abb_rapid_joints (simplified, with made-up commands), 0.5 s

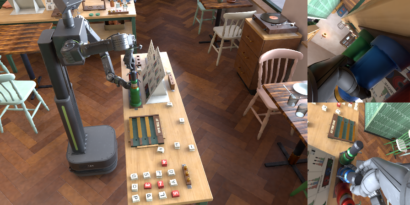R joints 106 12 -117 102 106 -73 -152, 437 4 294, 27 38 -88, -51 -72 -47, 32, tips 13 17 104, 20 62 105, 5 62 105, -8 35 48, -18 34 43. L joints 25 28 -90 87 -91 -48 40, 439 4 110, 100 2 0, -2 100 0, 68, tips 13 -1 105, 17 -83 106, 3 -78 106, -11 -79 102, -23 -78 90. Torso joints 865. Base. Camera 412 -1575 1312, 9 74 -66, 99 -12 -1
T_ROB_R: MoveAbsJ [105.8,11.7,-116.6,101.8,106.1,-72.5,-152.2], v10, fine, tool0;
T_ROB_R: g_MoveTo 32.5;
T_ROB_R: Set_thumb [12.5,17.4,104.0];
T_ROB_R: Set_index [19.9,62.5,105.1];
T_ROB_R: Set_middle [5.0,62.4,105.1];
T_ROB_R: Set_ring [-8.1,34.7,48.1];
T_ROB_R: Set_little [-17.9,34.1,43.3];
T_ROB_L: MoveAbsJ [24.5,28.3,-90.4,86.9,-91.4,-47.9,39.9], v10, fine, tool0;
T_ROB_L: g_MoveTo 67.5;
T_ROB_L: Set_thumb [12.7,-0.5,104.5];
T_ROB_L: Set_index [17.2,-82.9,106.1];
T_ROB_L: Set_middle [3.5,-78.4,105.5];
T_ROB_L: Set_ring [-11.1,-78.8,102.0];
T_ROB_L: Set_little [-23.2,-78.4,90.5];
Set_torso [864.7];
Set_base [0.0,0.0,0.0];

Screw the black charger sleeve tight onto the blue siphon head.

T_ROB_R: MoveAbsJ [107.4,9.9,-118.8,98.4,114.6,-63.4,-96.9], v30, fine, tool0;
T_ROB_R: g_MoveTo 17.6;
T_ROB_R: Set_thumb [13.9,30.4,102.0];
T_ROB_R: Set_index [19.0,54.7,104.4];
T_ROB_R: Set_middle [5.1,54.6,103.2];
T_ROB_R: Set_ring [-9.0,36.4,46.4];
T_ROB_R: Set_little [-17.9,35.0,42.3];
T_ROB_L: MoveAbsJ [24.6,28.4,-90.4,87.0,-91.5,-48.0,40.3], v10, fine, tool0;
T_ROB_L: g_MoveTo 52.4;
T_ROB_L: Set_thumb [13.7,-23.5,103.5];
T_ROB_L: Set_index [17.1,-77.9,107.3];
T_ROB_L: Set_middle [4.0,-70.3,105.4];
T_ROB_L: Set_ring [-10.6,-73.6,102.8];
T_ROB_L: Set_little [-22.2,-75.4,91.5];
Set_base [0.0,0.1,0.0];
